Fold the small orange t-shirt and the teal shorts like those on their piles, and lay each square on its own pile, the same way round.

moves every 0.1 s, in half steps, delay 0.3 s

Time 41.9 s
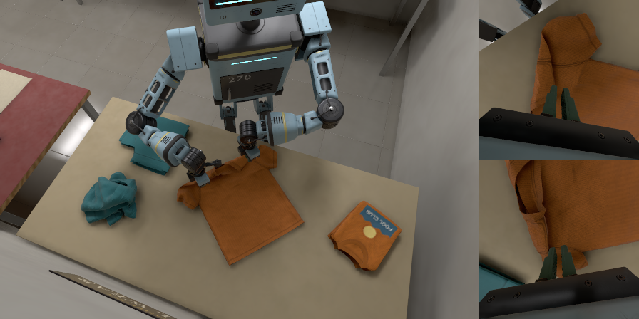C563 R447795368500600501549501413005e386750416 L497795396500600500549500413005e572727409

R512542494514500508500e534498477 L500542488516500510500
R504542502514500508500e522492480 L496542498514500510500
R496536510512500508500e512498490 L492538508510498508500
R486524524 L484524524506500504500
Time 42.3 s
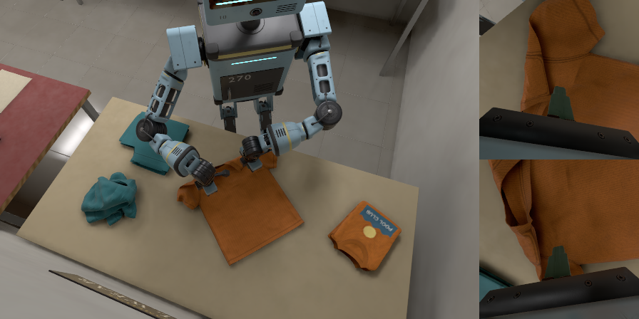C563 R452803365494599511549513414000e397753410 L497803390494599511549513414000e571732410

R479508536 L479508536502500500500
R475500542 L475500542
R475500542 L477500544
R475500540 L479500544
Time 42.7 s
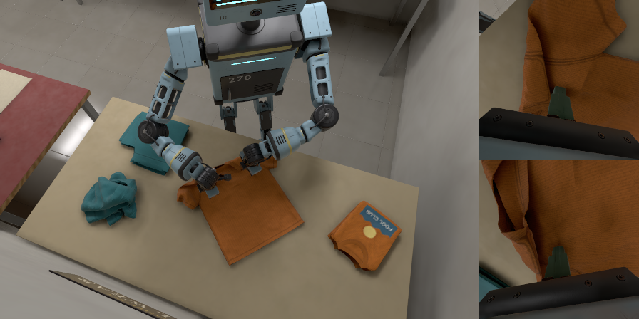C563 R451810368489598518548521415000e399753408 L495810393490598518548521415000e570738412

R473500540 L477500544e490502500
R473500540 L477500542
R473500540 L479500542
R471502539 L481500544
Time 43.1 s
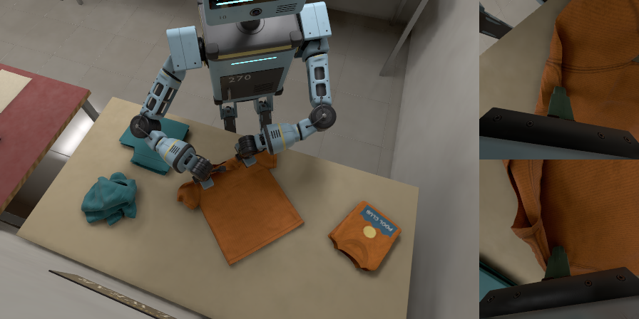C563 R445810378490598518548521415000e391752414 L490810404490598518549521415000e569740413

R471500539 L483498546
R469500539 L485500546
R469498537 L485500546
R467498535 L487498544
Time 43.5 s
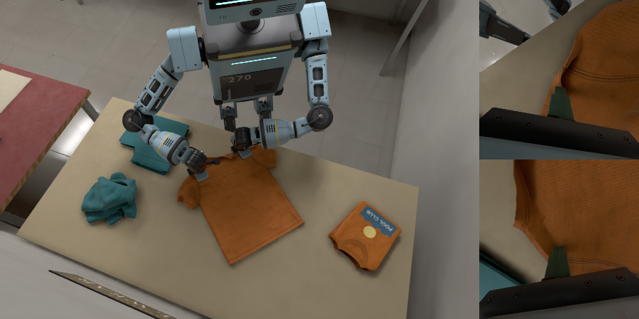C563 R439810387490598518548521415000e382750420 L485810413490598518549521415000e566741413

R467494531500500500500 L489494544
R468484523496500498500 L493484540496500498500e490492496
R474472514494500496500 L499472532492500496500
R480466508494500496500 L502466522494500496500
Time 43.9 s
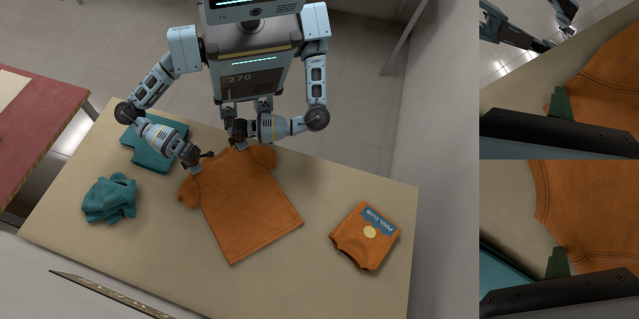C563 R431809395490598518548521415000e375746426 L482809423490598518549521415000e564743414

R486466504494500498500 L504466514496500496500
R492472502496500498500 L504472506496500496500
R496480500 L502480502
R498490500 L500490500
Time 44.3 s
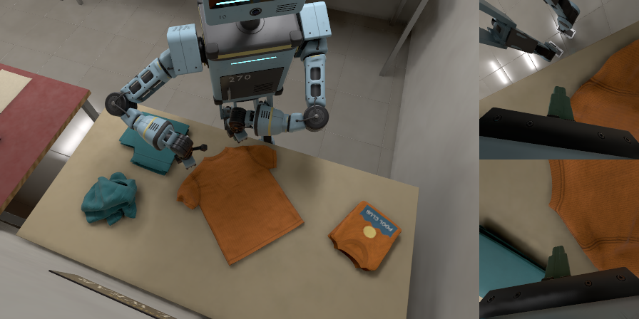C563 R426803398492599514549516414000e367738431 L482803430492599514549516414000e563741413

hold
hold
R506488496498504500510 L516488494498506500510
R514476494496508498508 L532474485496510500508
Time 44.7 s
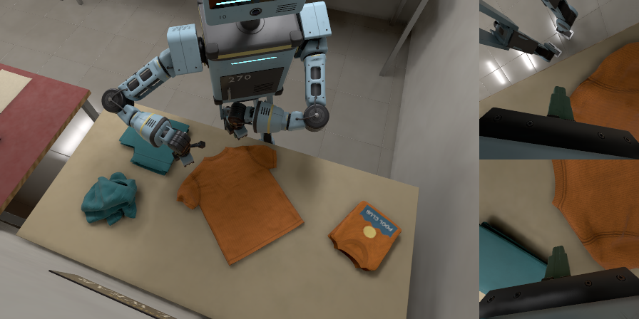C563 R425799398493599512549514414000e365735432 L482800430493599512550514414000e562738412

R522462488494514498500 L550462473494514498500
R526452484494518498504 L563454467494518496504
R530450481494518496500 L569448461494518496500
R530452479492518498508 L569450459494518498508
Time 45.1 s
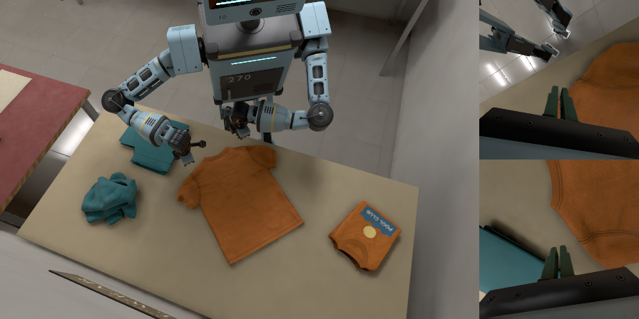C563 R427796397494599511545512412006e365734432 L487796428494599511545512412006e565736411

R532452477492518498500 L567452459494518498500
R534452475494516498504 L567454457494518498504e562450507
R534454473494516498500 L567454455492516498500
R534456473494516496503e521490462 L567454455494516496503
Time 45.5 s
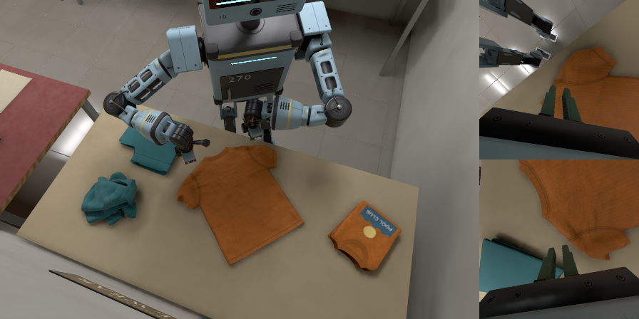C563 R433786393497600506534507406014e368735428 L500786420497600507534507406014e579726410

R534456473494518496500e517472460 L567456455494518496500
R534456473494518498500e521476460 L567456453494520496500
R536456473494520498500e523476462 L567458453494520496500
R536460471494522496505e523470462 L567460451494522496505
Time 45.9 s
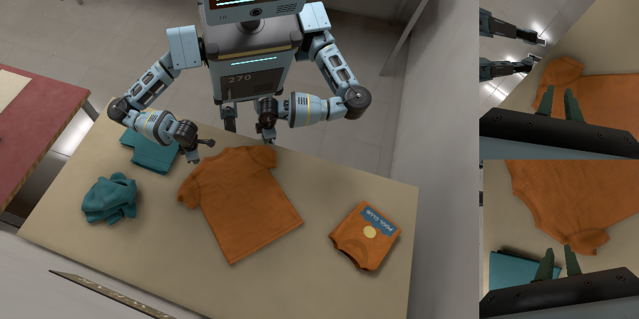C563 R441775387500600501520501402021e373736420 L517774409499600501520501402021e593716413

R535460467492522496500e521464462 L567458449492522496500
R537462467494522496500e527470462 L567462449492522496500
R537460465494520496500e529468463 L565460447494522498500
R537460465494520496504e531468463 L565462445494520498504
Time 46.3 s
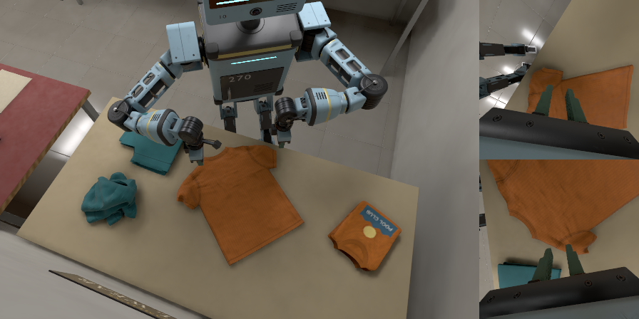C563 R449765380502600496504496400026e378729411 L532765398502600496504496400026e604708418

R539462465492520496500e531466465 L565464445494520496500
R539464463494520498500e535468467 L565464443494520496500
R537462463494520498500e537470469 L565462443492520498500
R539466463494520496503e536466471 L563466445494520498503
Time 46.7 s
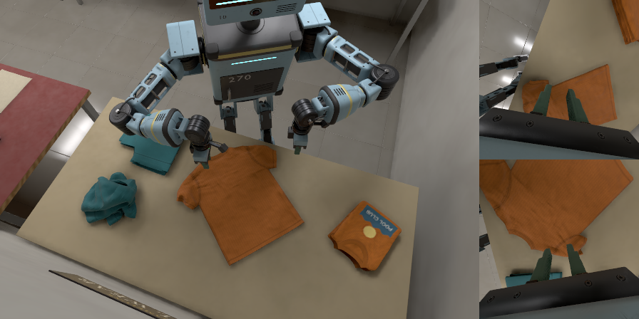C563 R457757373503600491488491401030e384722403 L546757386502600491488491401030e613703425

R537470465494516496500e534470475 L559470449494518496500
R531470469494514498500 L551470453494514496500
R522478478496512498500 L537478463496510498500
R516486484498508498500 L526488476498508498500
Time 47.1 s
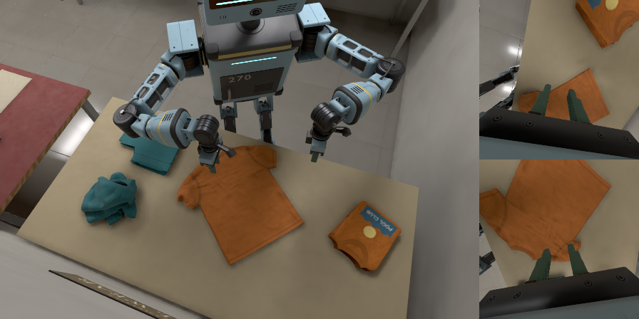C563 R466749364503599486473487405033e392715396 L561749374502599486473487405033e619700430

L512494488
R502498498
L500498500498500500500
hold
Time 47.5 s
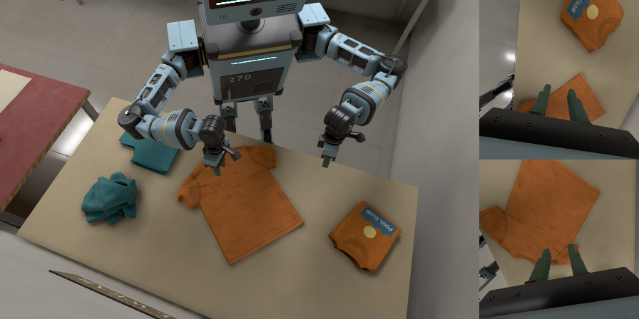C563 R471745360503599483466485407033e398712392 L568745367503599483465486407033e620698431

B500500499
B501502494
B504504483
L500502500 B507506471
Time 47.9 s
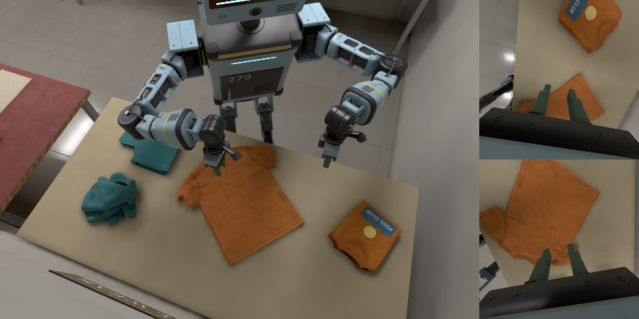C563 R471745360503598483466485407033e399712392 L568744367503598483465485408033e620698432

B509509460
B512511450
B514513441
B515514434
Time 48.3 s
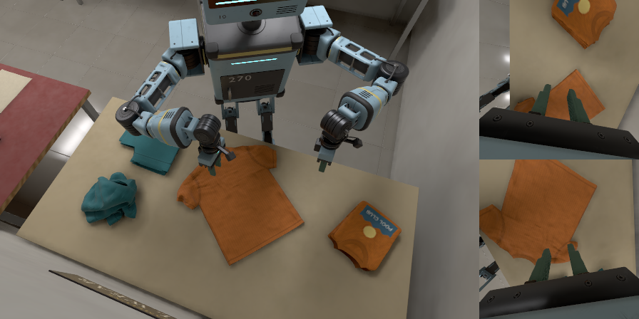C563 R465744360502598483460485410033e396712396 L563744361502598482459485410033e619698424

B516515428
B517515426
B518516424
B518516425
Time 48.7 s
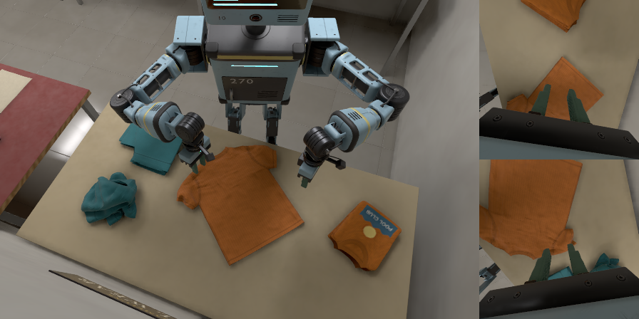C563 R449745363499598483444485419033e388712410 L545745345499598482443485419033e613698399

B517515428
B515514433
B514513440
B512511448
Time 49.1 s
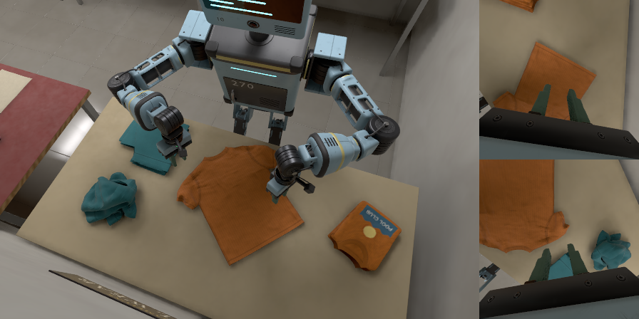C563 R429745370495598483426485434033e381712430 L519745331495598483426485435033e597698367

B510509457
B507507468
B504505480
B502502491
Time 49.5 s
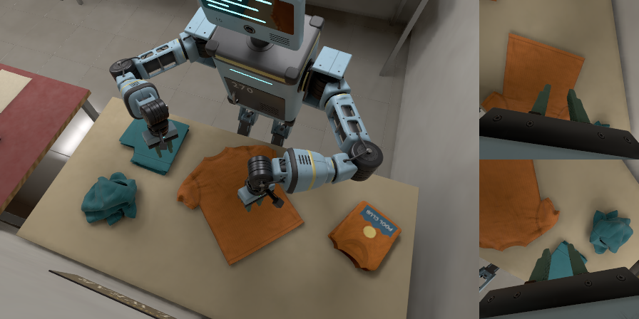C563 R416745379492598484416485448033e380712447 L498745324492598485416485449033e580698345

hold
hold
hold
hold
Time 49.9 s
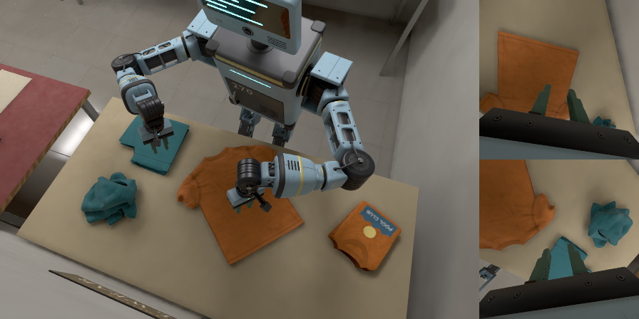C563 R413745382491598485413485453033e380712454 L491745323491598485413485453033e572698338

hold
R500512500e498516496 L500514500e498526494
R500532500502500498500e496540490 L500532500502500498500e494560488
R498548500504500498500e492562486 L500548500504500498500e492586482
